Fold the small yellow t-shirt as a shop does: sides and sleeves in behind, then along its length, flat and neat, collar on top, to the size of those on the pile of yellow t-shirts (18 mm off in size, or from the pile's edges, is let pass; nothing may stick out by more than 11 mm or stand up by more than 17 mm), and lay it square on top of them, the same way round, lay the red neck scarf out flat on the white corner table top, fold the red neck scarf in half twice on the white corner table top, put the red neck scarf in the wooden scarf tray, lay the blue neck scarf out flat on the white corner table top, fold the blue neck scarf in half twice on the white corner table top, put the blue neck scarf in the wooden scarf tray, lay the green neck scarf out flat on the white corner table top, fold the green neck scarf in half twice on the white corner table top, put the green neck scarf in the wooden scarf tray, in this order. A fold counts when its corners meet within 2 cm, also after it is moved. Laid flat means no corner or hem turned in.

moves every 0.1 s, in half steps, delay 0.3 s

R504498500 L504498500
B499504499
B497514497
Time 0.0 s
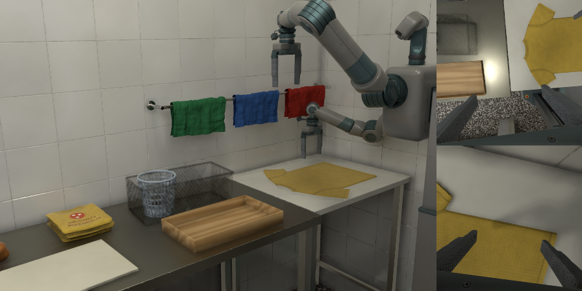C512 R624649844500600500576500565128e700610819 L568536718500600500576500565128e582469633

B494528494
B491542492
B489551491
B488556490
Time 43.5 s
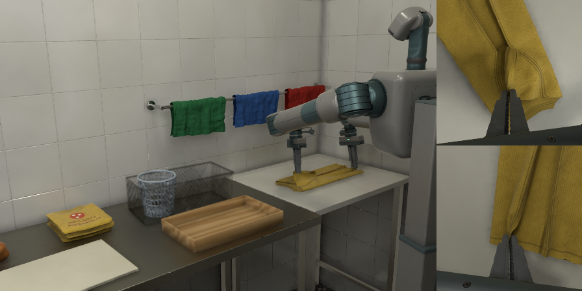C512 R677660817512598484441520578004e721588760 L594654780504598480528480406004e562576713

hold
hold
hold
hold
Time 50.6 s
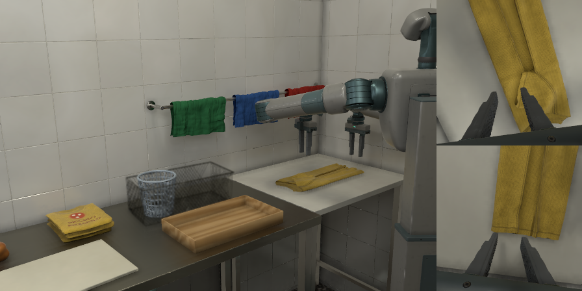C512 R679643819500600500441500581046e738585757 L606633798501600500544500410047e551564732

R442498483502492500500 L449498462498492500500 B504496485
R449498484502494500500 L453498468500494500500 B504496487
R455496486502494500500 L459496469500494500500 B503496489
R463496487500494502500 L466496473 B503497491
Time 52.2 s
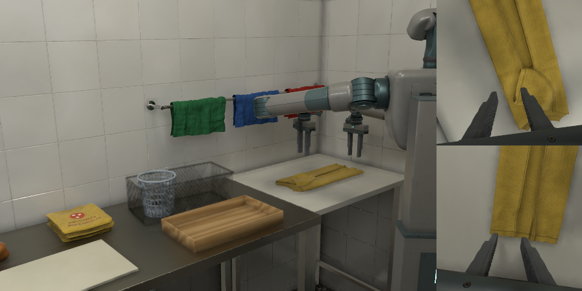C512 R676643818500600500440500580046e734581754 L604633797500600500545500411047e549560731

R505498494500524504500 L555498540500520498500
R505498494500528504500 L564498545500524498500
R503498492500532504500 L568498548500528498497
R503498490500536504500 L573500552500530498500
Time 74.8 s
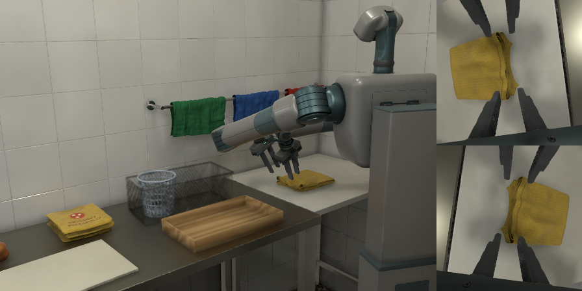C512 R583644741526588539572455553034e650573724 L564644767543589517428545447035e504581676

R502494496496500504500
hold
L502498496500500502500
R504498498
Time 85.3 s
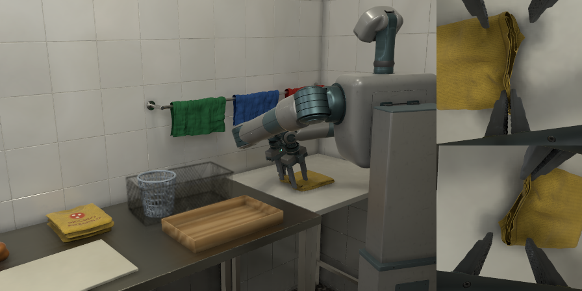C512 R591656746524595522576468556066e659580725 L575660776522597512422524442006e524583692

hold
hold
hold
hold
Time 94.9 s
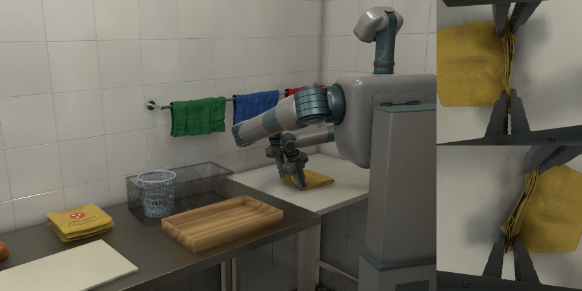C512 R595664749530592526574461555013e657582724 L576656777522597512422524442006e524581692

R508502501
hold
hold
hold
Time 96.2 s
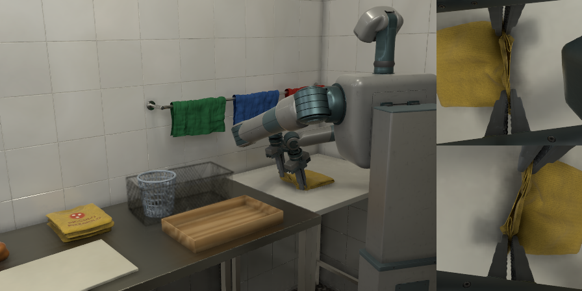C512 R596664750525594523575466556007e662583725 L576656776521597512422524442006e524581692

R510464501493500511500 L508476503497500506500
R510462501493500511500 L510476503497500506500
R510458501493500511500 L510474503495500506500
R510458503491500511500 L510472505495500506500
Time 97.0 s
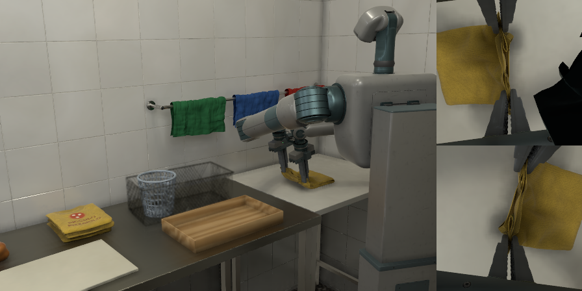C512 R598655751517597517578476558006e671578729 L578651778516598508421518441006e529576697

R508466499493500509500 L510478501
R508470499495500506500 L508482501496500504500
R506476501495500506500 L506484501
R504484500 L504488500498500502500
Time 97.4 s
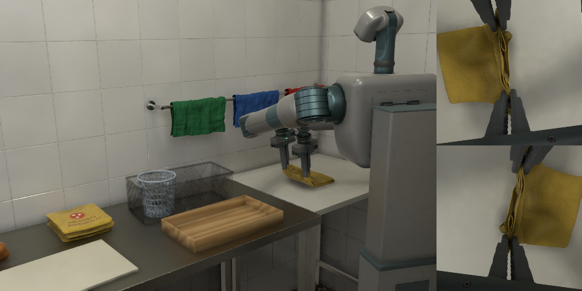C512 R600648752510599512579484559006e677576731 L579647779513599505420513441006e532574699

hold
hold
hold
hold
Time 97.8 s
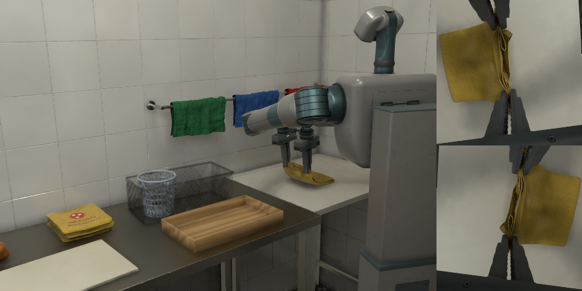C512 R601644752507599509580489559006e680575732 L580644780511599504420511441006e534572701

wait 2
R500500496502500498500 L500504496504500498500
R500502496504500496500 L498510494505500492500
R498504494507500493500 L493518493509500487500
R498506494509500493500 L491520493512500481500
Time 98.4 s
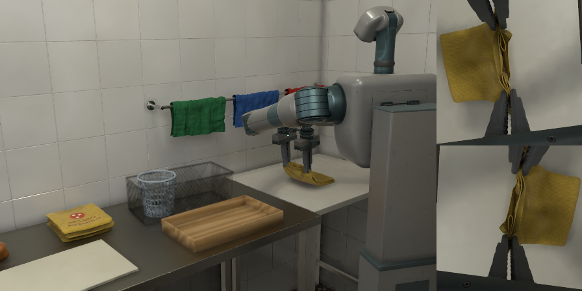C512 R601644752506599509580490559006e681575732 L580644780511599503420511441006e534572701

R496508494509500491500 L491526491516500479500
R496508494509500491500 L489528491518500476500e446538454
R496510494511500489500 L491530489518500474500
R496510494511498489500 L489530489518502472500
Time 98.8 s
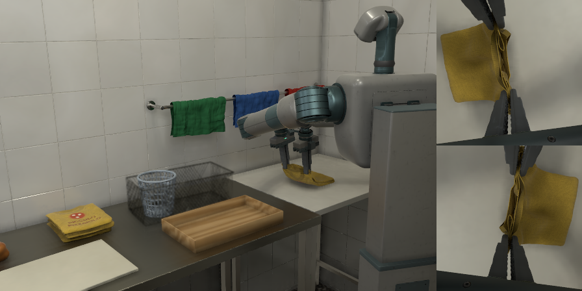C512 R600645752510599512579485559006e678575732 L579647779518598508421519442006e530575698

R496510494511498489500 L489530489518502472500
R498510494511500489500 L489528489520500472500
R498510494511500489500 L491526489518500474500
R498508494509500491500 L491524491516500477500
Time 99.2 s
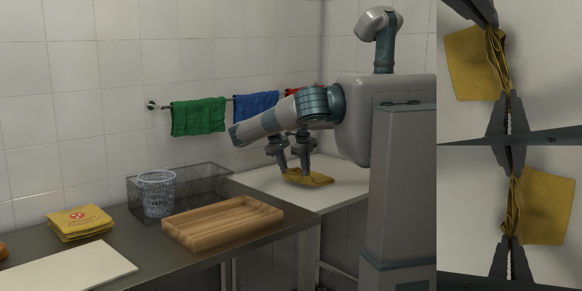C512 R599647751515597518578477558006e674575731 L577652778532593518425536444006e520581690

R499506494507500491500 L493520493514500481500
R500504496507500493500 L495518492513500485510
R502502496 L495508492
L495500492506500496514
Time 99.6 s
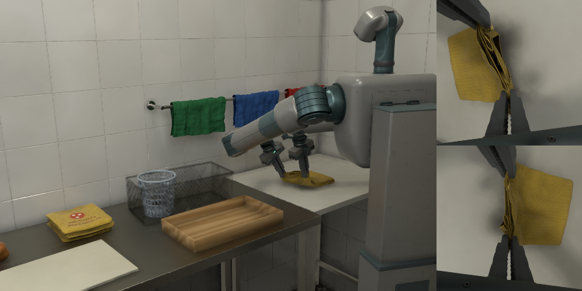C512 R598649751520595523577470557006e669575730 L576656777543587525430550448006e514589681

L491494491502500498500
L489492489500500498505
L489492489502500498500
L489492487504500496509
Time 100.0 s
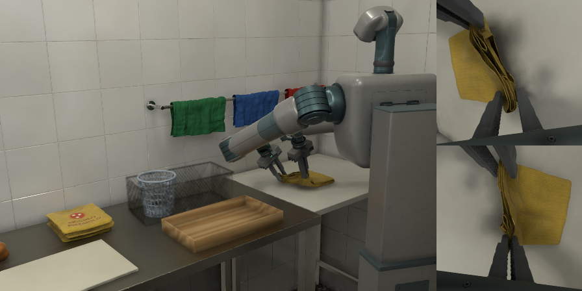C512 R598650750523594526576466556006e667575729 L574659776549582530434557451028e511593676

L489494487505500494500
R502498498 L485494485505500492508
L485494483507500489500
L485492485507500489505
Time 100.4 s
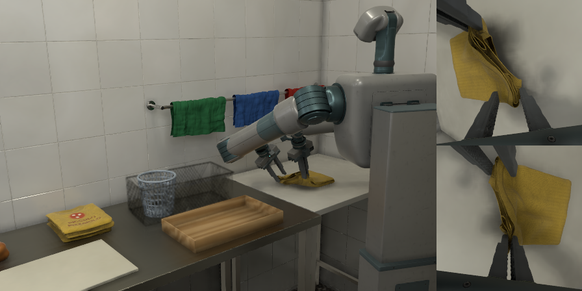C512 R598650751523594526576466556006e667576729 L572658774550581531435559452042e509593674

L485492485507500491500
L489494487505500494500
L493494493506500496500
hold
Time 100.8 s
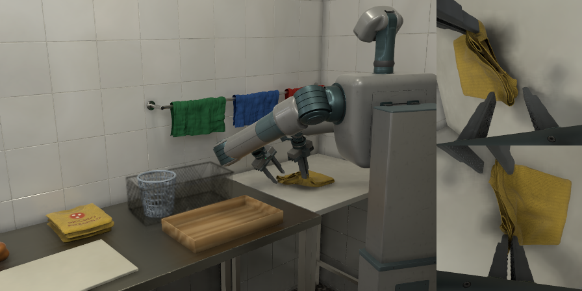C512 R598650750523594526576466556006e667576729 L569657772554577534438564454055e506594669

hold
hold
hold
hold
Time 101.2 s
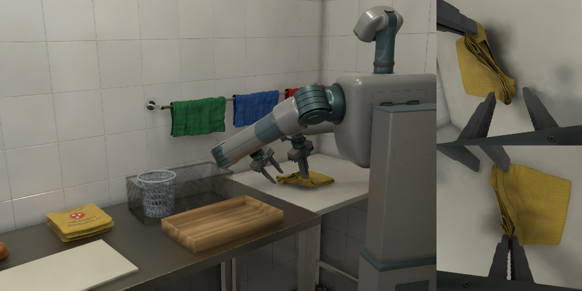C512 R598650750523594526576466556006e667576729 L568656771556574536440567456055e504595666

L504498498
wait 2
L506498499498500502500
L508502499496500504503
L510504501495500508500
L512508503493498511500
L512508505493498513500
L514508505493498513500
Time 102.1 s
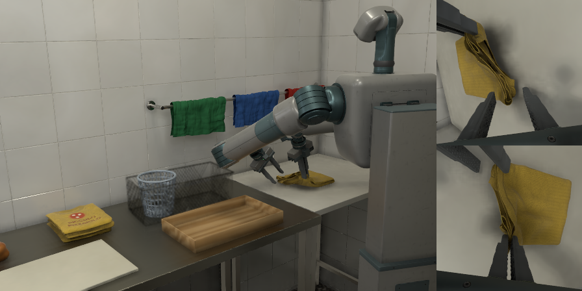C512 R598650750523594526576466556006e667576729 L568657771556575535440566455058e504595667

L512508503493498513500
L510506503493500511497
L508504503
L508504503498500504496
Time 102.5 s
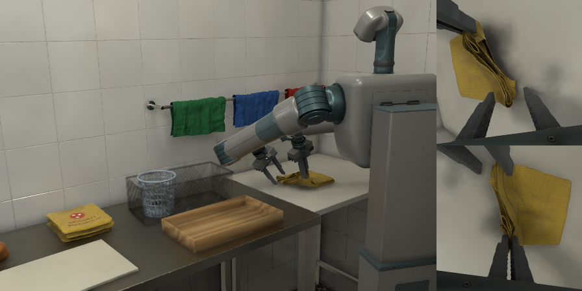C512 R598650750523594526576466556006e667576729 L570658772552579533437561453058e506594670

L510504503
L510502503500500502496
L510502503
L510502503500500500495
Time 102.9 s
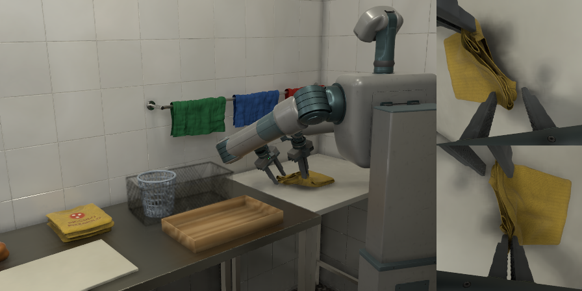C512 R598650750523594526576466556006e667576729 L571660773547583530434556451051e508593673

L510502503502500498500
L510500503504500496495
L510500503505500494500
L508500503507500491495
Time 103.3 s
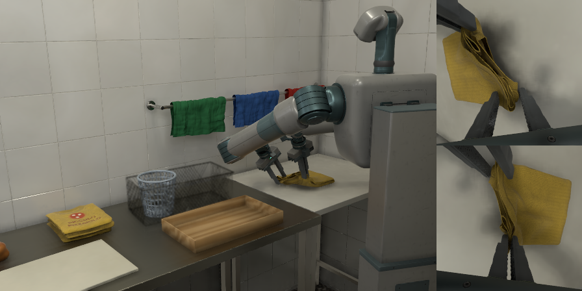C512 R598650750523594526576466556006e667576729 L572661773547583530433556451042e510593674

L508500503507500491500
L508498503507500491496
L508498503507500489500
L508498503509500489495
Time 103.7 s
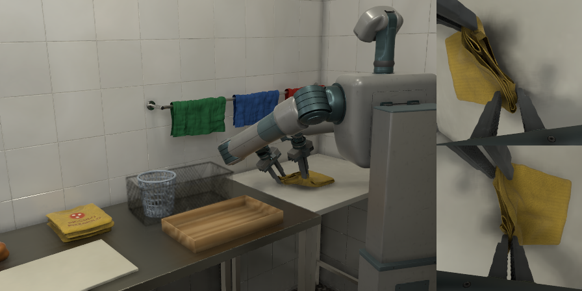C512 R598650750523594526576466556006e667576729 L574661774550581532435559452032e510595673

L506498501509498489500
L508498501509498489495
L508500501509500489500
L508500501509500489496
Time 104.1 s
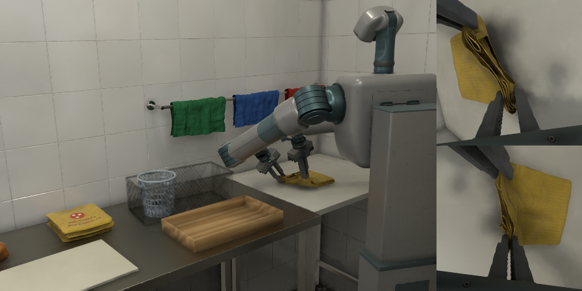C512 R598650750523594526576466556006e667576729 L575661775554576535438564455023e510597671

L506500501507500489500
L506500501507500489493
L506500503505500494493e508508501
L508502501
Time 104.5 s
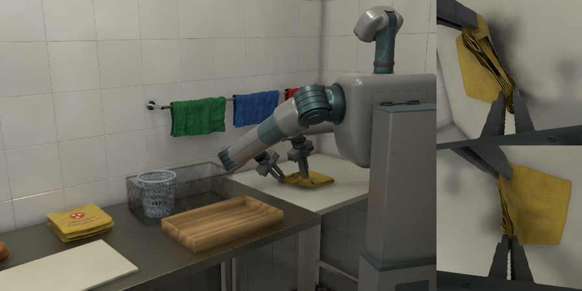C512 R598650750523594526576466556006e667576729 L576661776558571539443570458014e510600669

hold
hold
hold
hold
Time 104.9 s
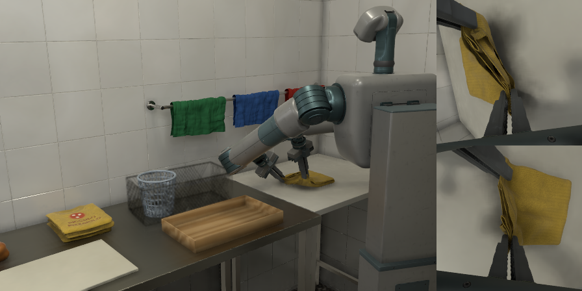C512 R598650750523594526576466556006e667576729 L576662776562567541446574460008e511602668

L504494500496500504500
R502496498498500502500 L506490501493500509500
R502494498496500504500 L508484503489500515500
R504492500494500504500 L508478503486500519500
R504490500495500506500e508492505 L508474503482500524500
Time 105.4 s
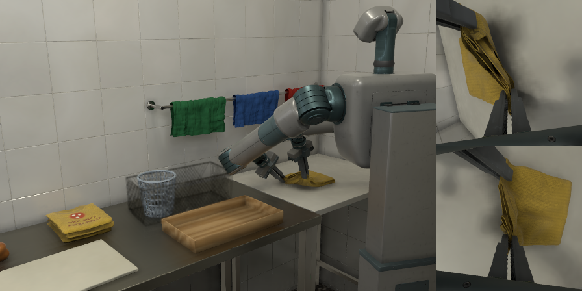C512 R598650750523594526576466556006e667576729 L576662776561567541446574460008e511602668

R504490500495500506500 L508470503480500526500
R502488500495500506500 L508470503478500528500
R502488498495500506500 L508468503478500530500
R502488498493500509500 L508466503476500530500
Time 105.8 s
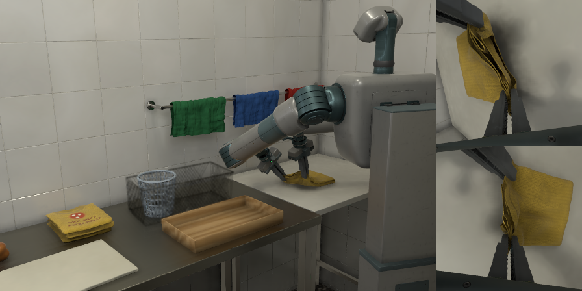C512 R598649751521595524576469557006e669575730 L577660777555576536439565455008e511597673

R504488498493500509500 L508466501476500530500
R504490500493500509500 L508466503476500530500
R504490500495500506500 L508466501478500530500
R502490498495500506500 L506466501480500528500
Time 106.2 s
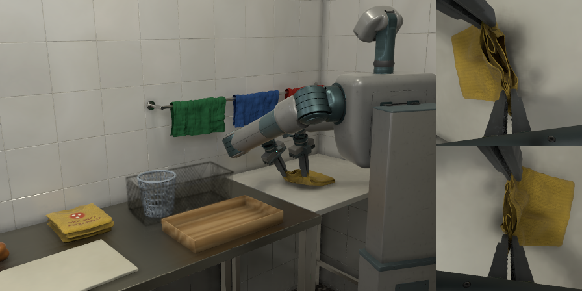C512 R598647751518596521577474557006e671574731 L579655778542587526430549448008e515588683

R502490498495500506500 L506468501482500524500
R502492498 L506472499484500521500
R502492498496500504500 L504478500485502517500
R502494498
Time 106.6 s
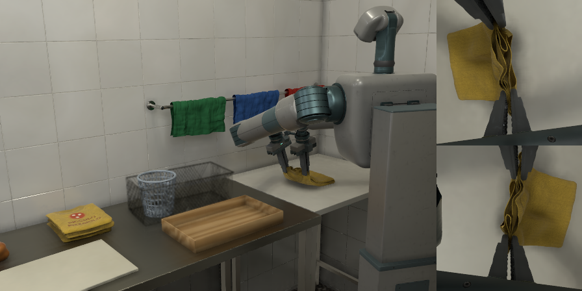C512 R598646751514598517578479558006e674574731 L580650779528595515424531443008e523580692

L502492498
hold
L502496496500500502500
hold
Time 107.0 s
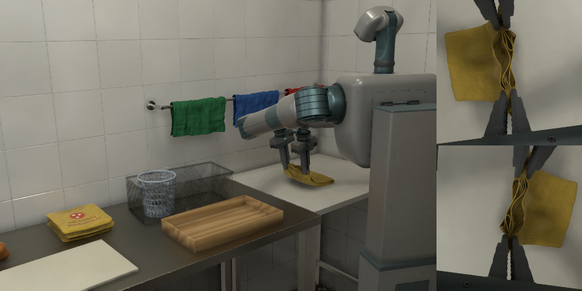C512 R599645751511598515579482559006e676574732 L580647779519598507421519441008e530575698

L502496498
hold
hold
hold
